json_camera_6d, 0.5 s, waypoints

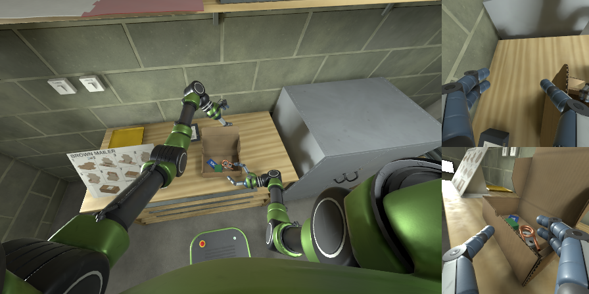R 73 143 917, -83 -40 38, 49 -85 19, 71, tips 0 -44 145, 12 43 147, -12 44 146. L 38 -174 852, 63 4 78, 25 94 -25, 85, tips 0 51 145, 12 -50 147, -12 -50 147. Base. Head -9 57. Camera 925, 0 -55 -84
{"right": {"position": [0.073, 0.143, 0.917], "rotation": [-0.247, -0.349, -0.904, 0.494, -0.848, 0.192], "gripper": 0.071, "thumb": [0.000, -0.044, 0.145], "index": [0.012, 0.043, 0.147], "middle": [-0.012, 0.044, 0.146]}, "left": {"position": [0.038, -0.174, 0.852], "rotation": [0.740, -0.345, -0.578, 0.246, 0.938, -0.245], "gripper": 0.085, "thumb": [0.000, 0.051, 0.145], "index": [0.012, -0.050, 0.147], "middle": [-0.012, -0.050, 0.147]}, "base": [0.000, 0.000, 0.000], "head": [-0.151, 0.991]}

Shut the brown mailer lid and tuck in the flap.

{"right": {"position": [0.073, 0.146, 0.919], "rotation": [-0.235, -0.367, -0.900, 0.497, -0.841, 0.213], "gripper": 0.069, "thumb": [0.000, -0.044, 0.145], "index": [0.012, 0.043, 0.147], "middle": [-0.012, 0.040, 0.147]}, "left": {"position": [0.041, -0.120, 0.817], "rotation": [0.721, -0.337, -0.605, 0.289, 0.940, -0.180], "gripper": 0.085, "thumb": [0.000, 0.052, 0.145], "index": [0.012, -0.051, 0.147], "middle": [-0.012, -0.050, 0.147]}, "base": [0.000, 0.000, 0.000], "head": [-0.149, 0.991]}
